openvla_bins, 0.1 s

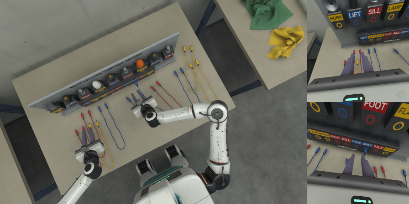R -101 -46 1184, -38 -51 77, 84 -54 6, 26. L -355 157 1098, -34 -57 75, 89 -45 6, 26. Base. Camera 1284, 0 -12 -99

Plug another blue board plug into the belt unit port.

126 140 136 128 127 117 52 122 130 131 126 130 126 53 128 128 128
